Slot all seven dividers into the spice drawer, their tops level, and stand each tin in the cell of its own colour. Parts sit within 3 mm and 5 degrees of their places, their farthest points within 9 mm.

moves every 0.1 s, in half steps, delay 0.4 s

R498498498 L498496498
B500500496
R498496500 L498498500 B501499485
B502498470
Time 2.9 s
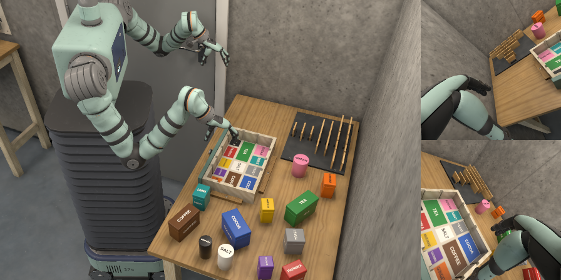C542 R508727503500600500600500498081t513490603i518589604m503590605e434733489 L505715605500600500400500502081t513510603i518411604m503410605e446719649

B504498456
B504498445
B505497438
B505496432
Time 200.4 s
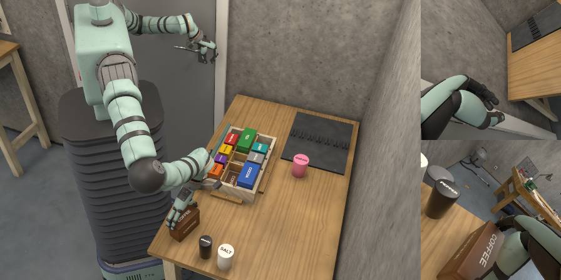C542 R477765449500600500435500424081t513479597i517597600m504595602e458681419 L499725627500600500403500476014t513474605i518448606m503448605e419702664

Rm500490502
Rt500523506i500484505
R500498500
hold
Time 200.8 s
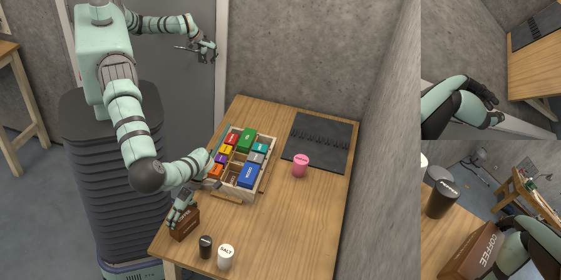C542 R477765449500600500435500424081t513482599i518595600m503595602e458681419 L499725627500600500403500476014t513474605i518448606m503448605e419702664

R500494500
R500478500
R498456500
R498432500
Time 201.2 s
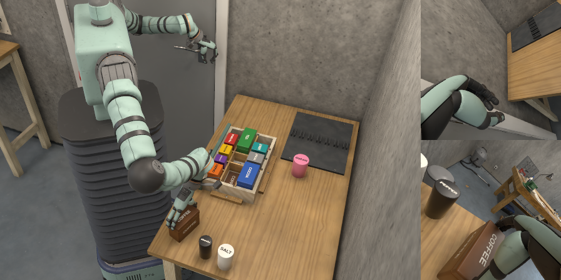C542 R477764449500600500435500424081t513483599i518595600m503595602e458680419 L499725627500600500403500476014t513474605i518448606m503448605e419702664

R499418504
R508414515
R521422529500506500500
R536448547500532500500t499522505m501489502
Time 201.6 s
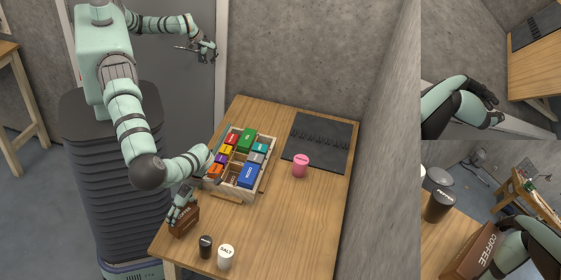C542 R477758449500600500435500424081t513483600i518595600m503595602e458677418 L499725627500600500403500476014t513474605i518448606m503448605e419702664

R548474561500562500500
R548488559500582500500
R538494551502592500500
R531496544502596500500e507514507
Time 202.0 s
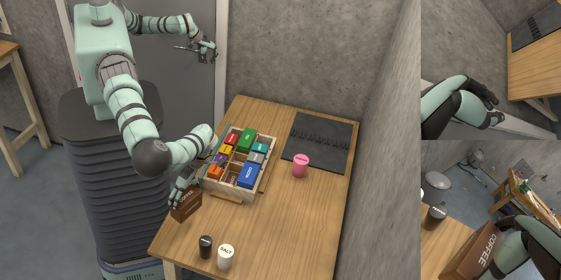C542 R480741454501600500431500428081t513483600i518595600m503595602e462664418 L499725627500600500403500476014t513474605i518448606m503448605e419701664

R531496542502596500500
R531498544502598498500
R531498544500598498500
R533498543500598498500t500521505m500488502
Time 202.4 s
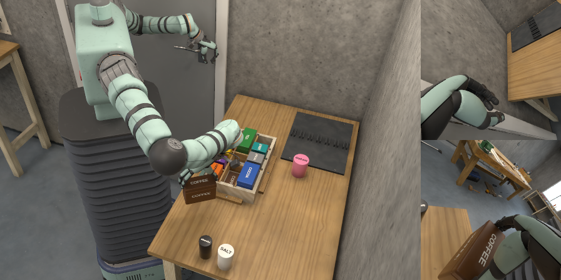C542 R490739465500600499403500475081t513483600i518595600m504595602e471667422 L500725627500600500403500476014t513474605i518448606m503448605e419702664

R535498543502598498500
R533496541502598498500
R531496542500598498500
R531498544500596498500
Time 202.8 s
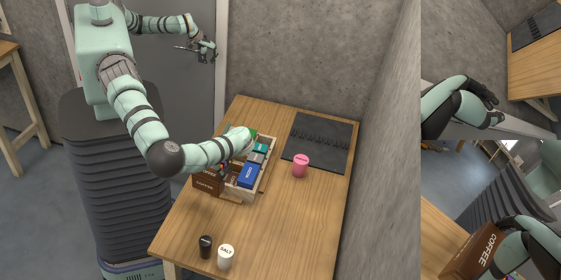C542 R498739476500600499417500556081t513483600i518595600m504595602e470668422 L499725627500600500403500476014t513474605i518448606m503448605e419701664

R535498545499594496500
R543498552499586496500
R546498562501570496500
R540500559503540495500
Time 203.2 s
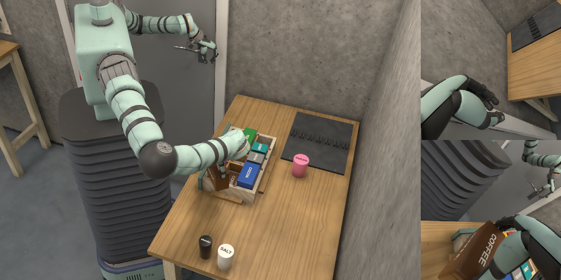C542 R506739485499600499478501598081t513483600i518595600m504595602e466667419 L499725627500600500403500476014t513474605i518448606m503448605e419701664

R529502544t499520505i499483505
R516500522
hold
hold
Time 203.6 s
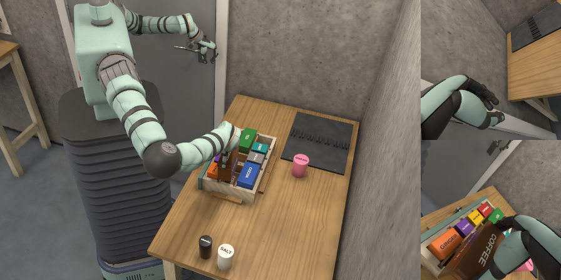C542 R515740495499600498532502595081t513483600i518595600m504595602e468668421 L499725627500600500403500476014t513474605i518448606m503448605e419701664

hold
hold
hold
R498504500500500502500
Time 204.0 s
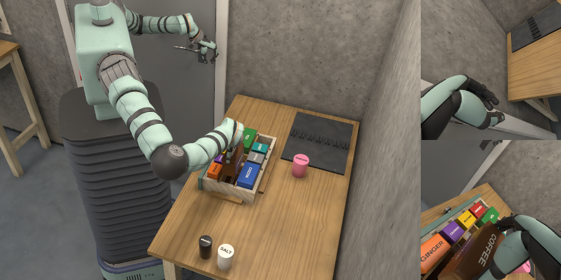C542 R519741501500600500538500593081t513483600i518595601m504594602e472673424 L499725627500600500403500476014t513474605i518448606m503448605e419701664

R498514500501500504500
R500522502501500506500
R500526502501500506500
R500534500499500504500t500519505m501488502
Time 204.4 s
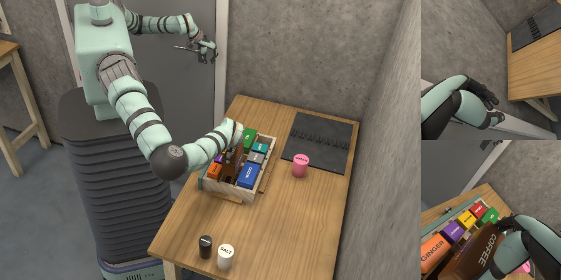C542 R519741501500600500537500593081t513483600i518595601m504594602e471673424 L499725627500600500403500476014t513474605i518448606m503448605e419701664

R498542500
R498546498
R498546498
R498540500
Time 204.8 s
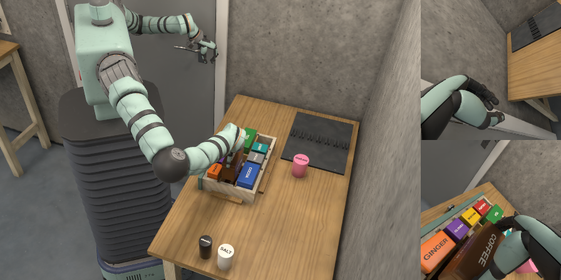C542 R520747501496600500537501593081t513483600i518595601m504594602e472677425 L499725627500600500403500476014t513474605i518448606m503448605e419701664

R498530500
R498514500
hold
hold
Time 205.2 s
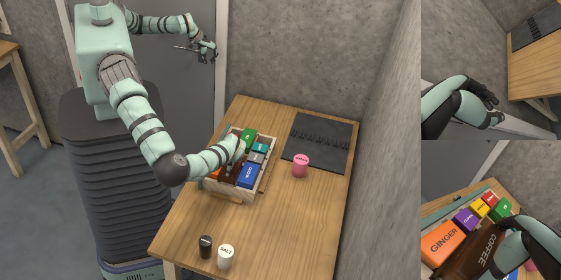C542 R520758501495600500537502593081t513482600i518595601m504594602e472684428 L499725627500600500403500476014t513474605i518448606m503448605e419701664

R498498498
R498502498t499515505i499488504m500491502
Rt500505502i500496502m500497501
R498496500t500499500i500501500m500501500
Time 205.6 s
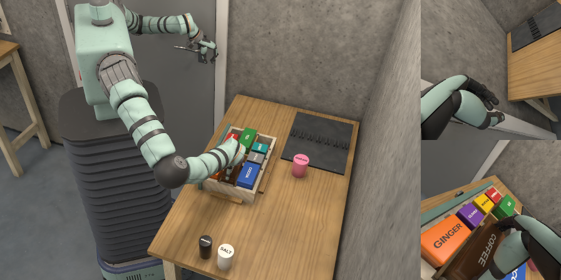C542 R520762501495600500537502593081t513482600i518595601m504594602e472687429 L499725627500600500403500476014t513474605i518448606m503448605e419701664

Rt499499499i500501499m500501499
R500492500t500499499i500501499m500502498
R498472500t500498499i500502498m500502498
R497454494t501504502i499498501m500499501
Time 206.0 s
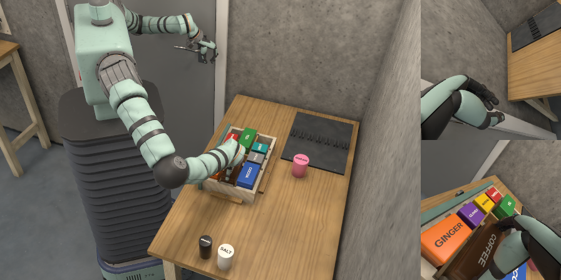C542 R520762501495600500537502593081t513481599i518595601m504594603e472687429 L499725627500600500403500476014t513474605i518448606m503448605e419701664

R495452466500502500500t500515505i499491503m500494502
R490460435502506500500t500526507i499485506m500490503
R486476411502512498500t499503502i500499501m500497502
R486490397500520498500t500501501i500499502m500495502
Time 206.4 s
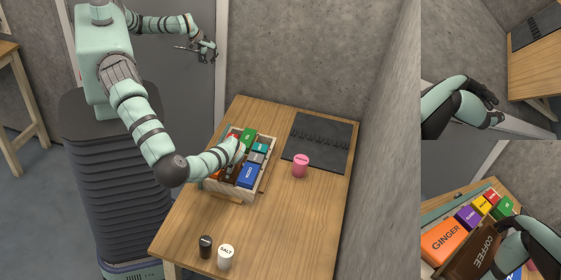C542 R520758501495600500537502593081t513479598i518598599m504597601e472686428 L499725627500600500403500476014t513474605i518448606m503448605e419701664

R487496393500524498500t500497500i501496502m500492502
R487498395500526498500t500506501i500492503m500490502
R487498395498526498500t500507501i500491502m500494501
R486498395497524496500t500506500i500493500m500495500
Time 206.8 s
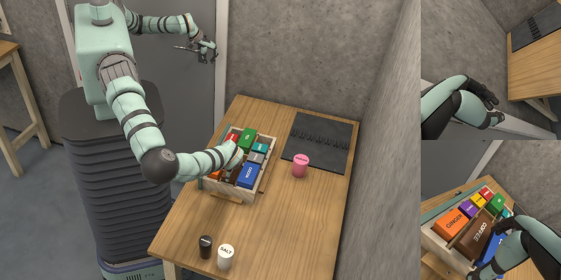C542 R518752485497600501544501590081t513494604i517589603m504590604e466674421 L499725627500600500403500476014t513474605i518448606m503448605e419701664

R486496395497522496500t500504500
R485496393498520498500t500504501i500498501m500499500
R485498393498512498500t500516500i500490501m500494500
R486500395500506498500t500500499i500499500m500499500
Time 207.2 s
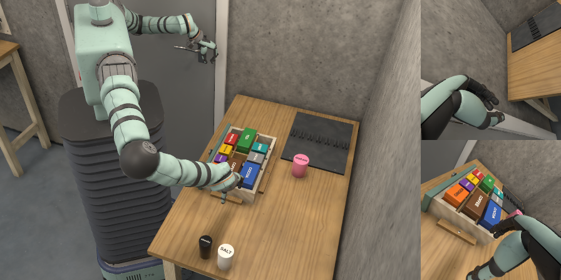C542 R515751461498600501561500579072t513498605i518582606m504582606e456662415 L499725627500600500403500476014t513474605i518448606m503448605e419701664

R488502397500502500500t500497499e447548496
R486506401i500505499e460556502
R488516425
R493522455
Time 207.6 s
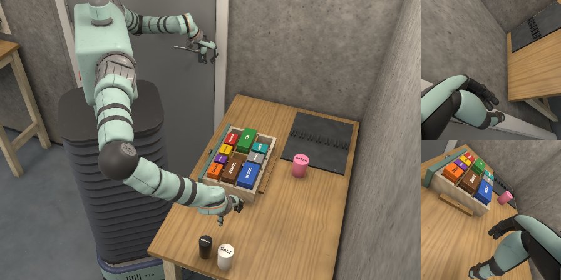C542 R513751440500600500569500572062t513503605i518577606m504579605e444660412 L499725627500600500403500476014t513474605i518448606m503448605e419701664

R497518480
hold
hold
hold
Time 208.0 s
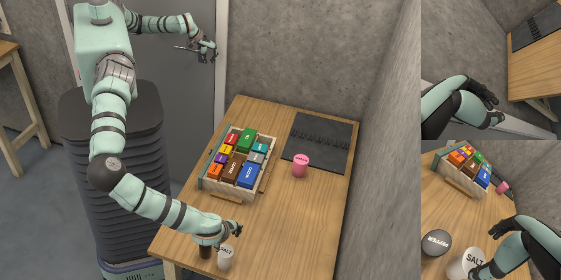C542 R510754418500600501570500571064t513501604i518578605m504578605e436671413 L499725626500600500403500476014t513474605i518448606m503448605e419701664

hold
hold
Ri500501500m500499500
Rt500497500i499504500m500489498
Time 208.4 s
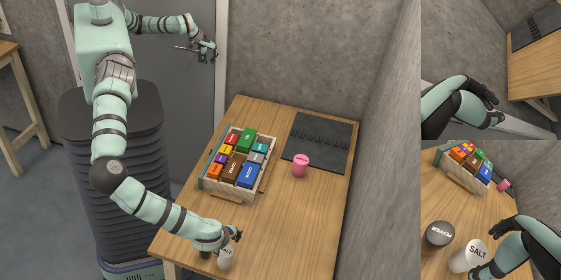C542 R510756416500600500570500571065t513501604i518578605m504578605e436674413 L499725627500600500403500476014t513474605i518448606m503448605e419701664

Rt500493500i497507500m500470485
Rt500490499i496509499m501463469
Rt500491499i496507499m501470464
Rm501486474
hold
Rm500498494
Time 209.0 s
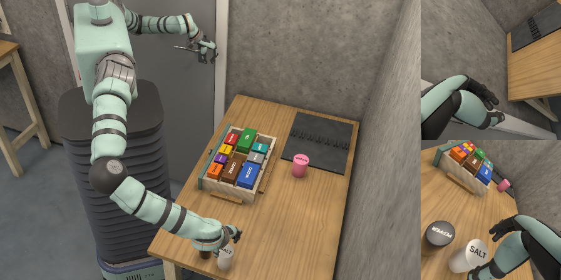C542 R510756416500600500570500571064t513498604i517582605m504566602e436673413 L499725627500600500403500476014t513474605i518448606m503448605e419701664

Rm500500495
hold
R498500502t500508501i500497501
R500514502t500510501i500495501
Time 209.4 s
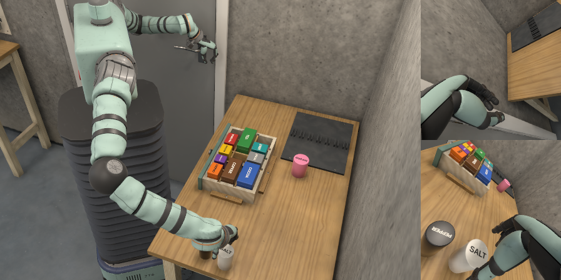C542 R510756416500600500570500571060t513490603i513587604m505537567e436673413 L499725627500600500403500476014t513474605i518448606m503448605e419701664

R500528502t500512501i500492501
R500532502t500511500i500489500
R500526502t500506500i500490499
R500512502t500505500i500497499
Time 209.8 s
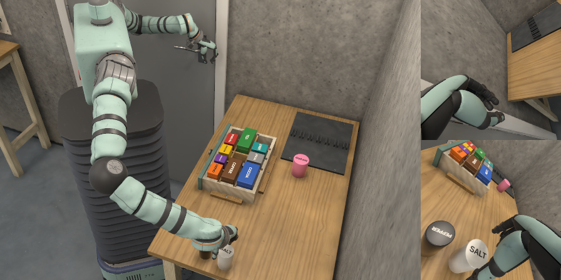C542 R510756417500600500570500571059t513491603i513587605m505537562e436674413 L499725627500600500403500476014t513474605i518448606m503448605e419701664

R498502502t500503500i499500500
Rt500502500i500499500
Rt500503500i500494500
Rt500504500i500495500
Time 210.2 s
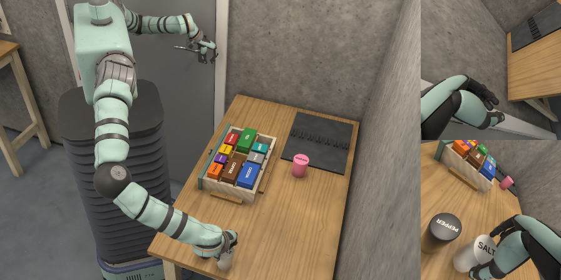C542 R510763417500600500570500571039t513504604i513574605m505537562e438680415 L499725627500600500403500476014t513474605i518448606m503448605e419701664

Rt500505500i500494500
Ri500495500
Rt500499500i500499500
Rt500505500i500495500
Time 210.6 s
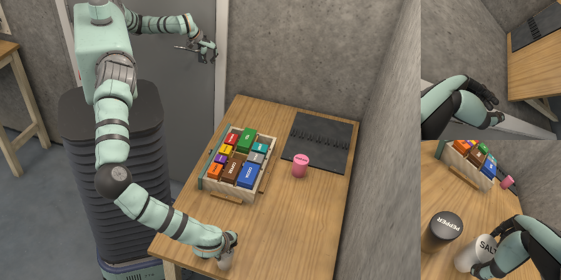C542 R510764417500600500570500571034t513507604i513571605m505537562e438681415 L499725627500600500403500476014t513474605i518448606m503448605e419701664

Rt501511499i501490499m501500497
Rt501515499i501486499
hold
Rt500515498i501485498m500500497
hold
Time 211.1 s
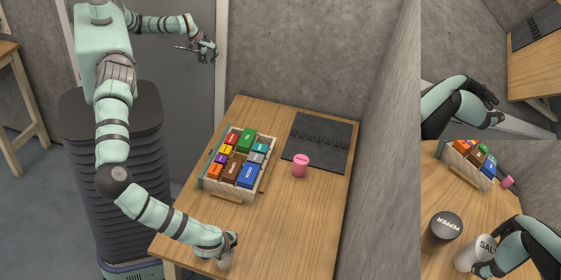C542 R510764417500600500570500571031t513509604i513568605m505537562e438681415 L499725627500600500403500476014t513474605i518448606m503448605e419701664

Rm500500497
Rt501515498m500500497
R498492500
R498472500
R498448502m500500498
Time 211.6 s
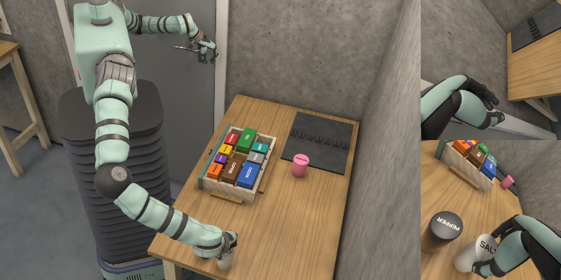C542 R510764417500600500570500571029t513510604i512567605m506537557e438681415 L499725627500600500403500476014t513474605i518448606m503448605e419701664

R498428502e482454487
R499416508
R502418526
R506430552500490500500e499454494
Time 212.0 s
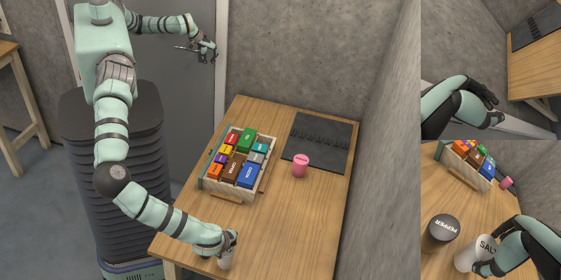C542 R510760417500600500570500571029t513510604i512567605m506537555e437679415 L499725626500600500403500476014t513474605i518448606m503448605e419701664

R510456579500460500500e516494499
R513478597502432500500e543518505
R516494603502412502500e573532513
R516492605500402502500
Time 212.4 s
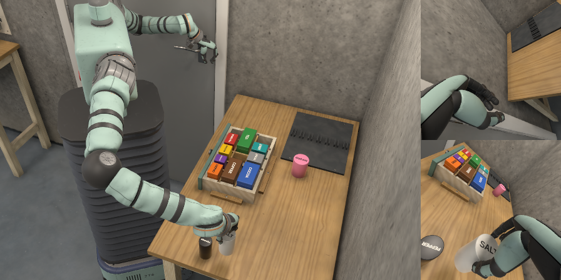C542 R511744421500600499569501572029t513510604i512567605m506537553e434666412 L499725627500600500403500476014t513474605i518448606m503448605e419701664

R516498605500400500500
R516496605502408500500
R515494607502436500500
R515494607500466500500
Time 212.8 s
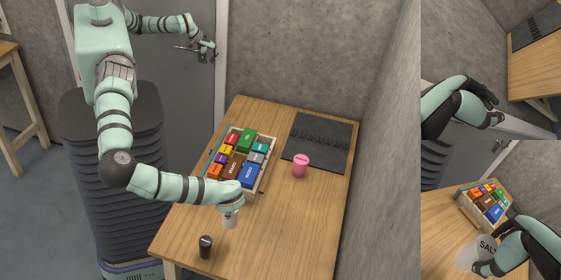C542 R514740439500600500531500595029t513510604i512567605m506537553e443668413 L499725627500600500403500476014t513474605i518448606m503448605e419701664

R513496607500486500500
R513496607
R513496605
R514496605
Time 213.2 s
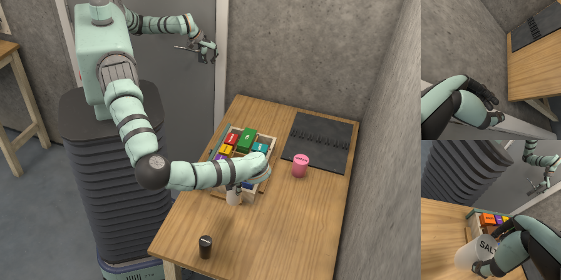C542 R518740462500600500467500594029t513510604i512567605m506537553e462678420 L499725627500600500403500476014t513474605i518448606m503448605e419701664

R514496605
R514498605t499515498m500501499
R514498603
R513496597
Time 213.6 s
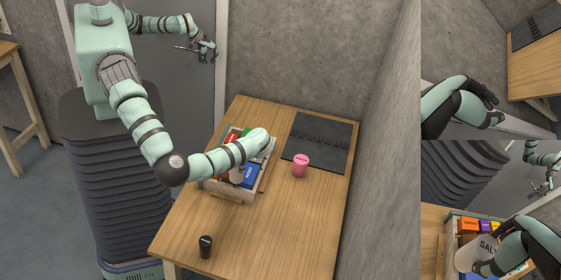C542 R522740488499600499461501592029t513510604i512567605m506537553e473685428 L499725627500600500403500476014t513474605i518448606m503448605e419701664

R508494578
R504496554
R502496526
R499496504
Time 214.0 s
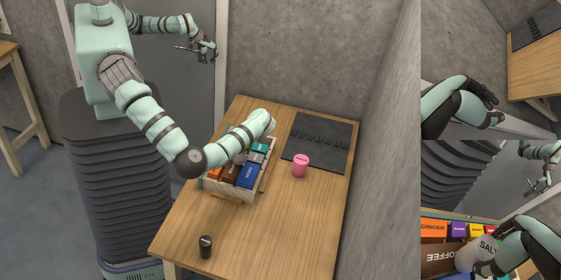C542 R526740512499600499461501592029t512510604i512567605m506538553e484691441 L499725627500600500403500476014t513474605i518448606m503448605e419701664

hold
Rt502515498
hold
hold
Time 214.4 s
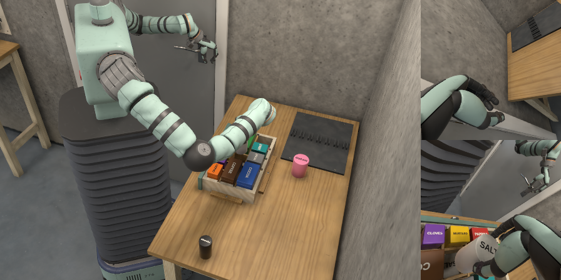C542 R528740522500600499461500592029t511511604i512567605m506538552e489694449 L499725627500600500403500476014t513474605i518448606m503448605e419701664

hold
R500496498
hold
hold
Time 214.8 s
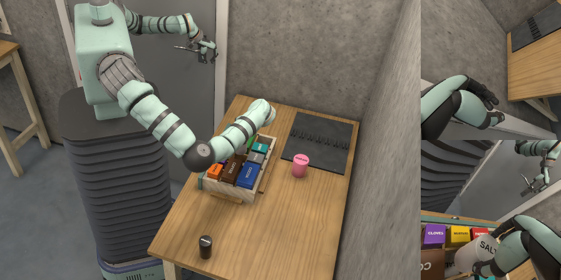C542 R527740522500600500461500592029t512510604i512567605m506538552e489694449 L499725627500600500403500476014t513474605i518448606m503448605e419701664

R498498500
R496506501
R496514499500498500500
R496520499498498502500
R496528501
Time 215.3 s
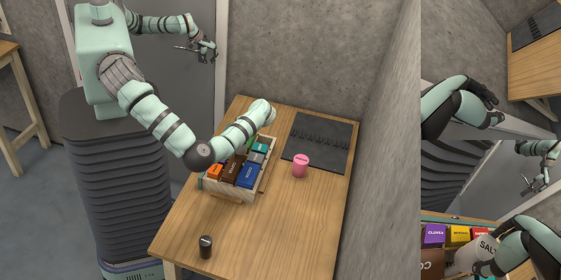C542 R528740521500600500461500592029t512510604i512567605m506538552e489694449 L499725627500600500403500476014t513474605i518448606m503448605e419701664

R496536501
R496542501
R498546498
R498546498
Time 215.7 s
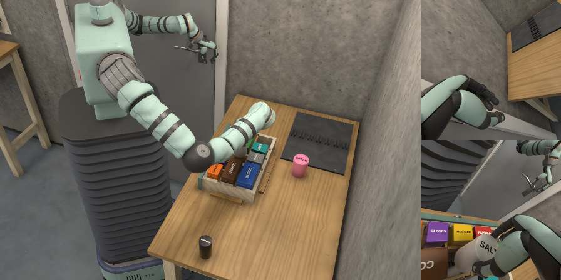C542 R527744521499600499461500592029t512510604i512567605m506538552e489695450 L499725627500600500403500476014t513474605i518448606m503448605e419701664

R498540500
R498530500
R498516498
hold
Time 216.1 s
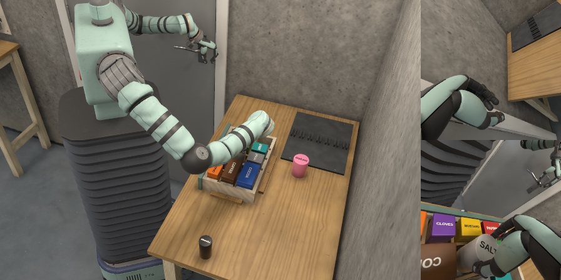C542 R527754521498600499461500592029t512510604i512567605m506538552e487700453 L499725627500600500403500476014t513474605i518448606m503448605e419701664

R498496500
hold
hold
hold
